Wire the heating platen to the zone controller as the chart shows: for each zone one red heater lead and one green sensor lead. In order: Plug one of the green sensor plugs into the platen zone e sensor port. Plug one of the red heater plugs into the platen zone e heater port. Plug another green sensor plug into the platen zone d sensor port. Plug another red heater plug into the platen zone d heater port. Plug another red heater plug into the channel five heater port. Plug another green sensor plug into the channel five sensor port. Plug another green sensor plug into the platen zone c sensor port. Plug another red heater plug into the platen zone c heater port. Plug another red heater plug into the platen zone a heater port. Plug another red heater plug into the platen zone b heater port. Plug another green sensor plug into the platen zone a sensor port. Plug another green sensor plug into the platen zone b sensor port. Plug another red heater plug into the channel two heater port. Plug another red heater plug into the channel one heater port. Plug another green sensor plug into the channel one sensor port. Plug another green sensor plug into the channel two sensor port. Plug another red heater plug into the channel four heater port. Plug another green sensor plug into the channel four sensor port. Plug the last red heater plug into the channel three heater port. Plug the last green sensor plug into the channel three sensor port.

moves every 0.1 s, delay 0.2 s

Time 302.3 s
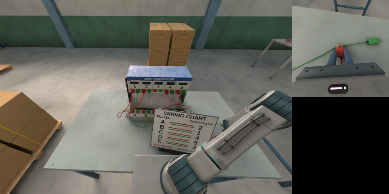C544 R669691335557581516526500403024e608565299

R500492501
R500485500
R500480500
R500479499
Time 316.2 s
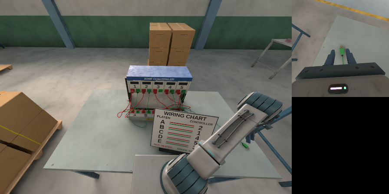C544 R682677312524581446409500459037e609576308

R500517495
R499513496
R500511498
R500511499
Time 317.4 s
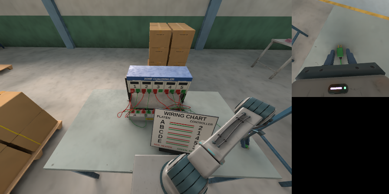C544 R682691309524581446409500459037e612583309

hold
hold
hold
R500497500
R500492500
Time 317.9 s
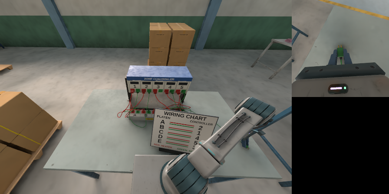C544 R682691309524581446409500459019e612583309

R500485500
R499480500
R499478500
R500480500
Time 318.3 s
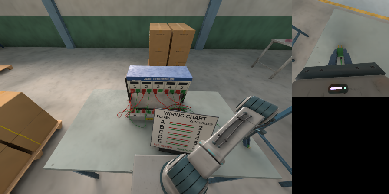C544 R682685309524581446409500459019e611579308

R501488500e496492500
Re497497502
hold
hold
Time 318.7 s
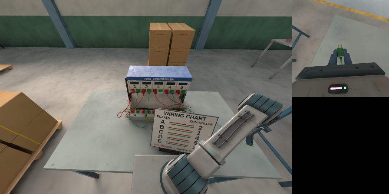C544 R682680309524581446409500459019e609576308

R493496506501496502500
R484492514501492504500
R474486522501486507500
R466481529501482509500
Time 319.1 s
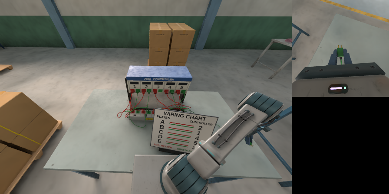C544 R679678312525582449412498453019e607573308

R462479532502480509500
R460479532502479509500
R459479531502478508500
R459478531502478507500
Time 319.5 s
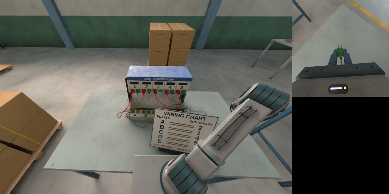C545 R663670325528587459430489429019e599560306

R459478531502478506500
R459478530501478505500
R459478529502478504500e473478495
R458478529502478503500e473478494
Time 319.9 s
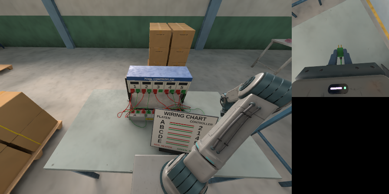C544 R646660339532590471459486410019e589548303

R457478528502478502500
R457479527502478501500
R456479526502477500500
R456478526503477500500
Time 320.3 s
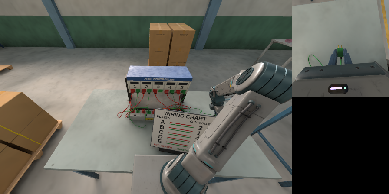C544 R627651352537592486492488401019e577539300

R455478526503477500500
R455479525503477499500
R454480525503477498500
R453480524503477497500
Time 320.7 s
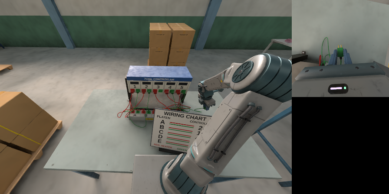C544 R608641363540592504527492404019e567533295

R452481523503477497500
R451483522504477498500
R450485522504477498500
R449486522504477497500
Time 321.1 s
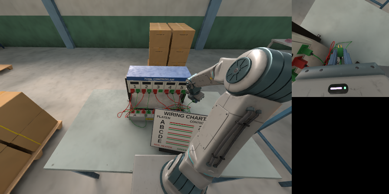C545 R587633373539589522559495419019e558528290

R448488521505476497500
R447489519505476498500
R446492518504475499500
R445495518504475499500
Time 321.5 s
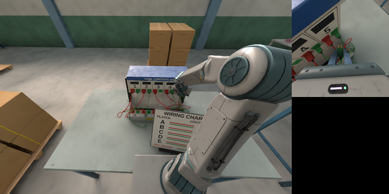C544 R564628383531585541583496445019e551526288

R445498517505475500500
R446502515505475501500
R455508511504478502500
R467514509503483502500
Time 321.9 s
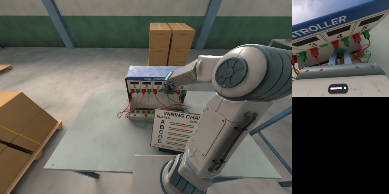C544 R540627391513582556598498480019e550526289

R483518507501491501500
R495519504
R500514503
R500508501
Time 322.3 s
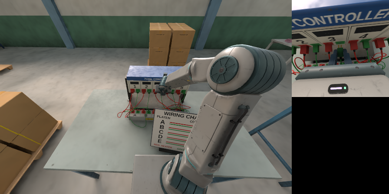C545 R531634394503581559600500495019e550529296

R500504500
hold
hold
hold
